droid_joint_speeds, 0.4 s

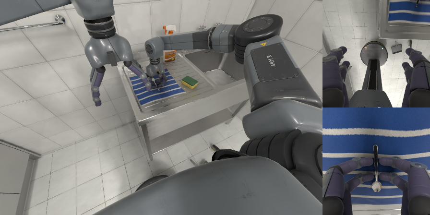R joints 104 42 -124 71 -71 71 114, 702 -254 893, 0 0 -100, 1 100 0, 13, tips 22 -16 156, 22 17 156, -22 17 156, -22 -16 156. L joints 112 29 -89 102 -69 97 -16, 451 -33 1154, 0 0 -100, 0 -100 0, 151, tips 22 88 176, 22 -88 176, -22 -88 176, -22 88 176. Torso joints 623. Camera 119 -31 1439, 57 -26 -78, -41 -91 0

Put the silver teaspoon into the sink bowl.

[0.00, 0.00, 0.00, 0.00, 0.00, 0.00, 0.00, 1.00, 0.000, 0.007, 0.000, 0.000, -0.013, 0.000, 0.000, -0.013, 0.000, 0.000, 0.013, 0.000, 0.00, 0.00, 0.00, 0.00, 0.00, 0.00, 0.00, 0.00, 0.000, 0.000, 0.000, 0.000, 0.000, 0.000, 0.000, 0.000, 0.000, 0.000, 0.000, 0.000, 0.000]
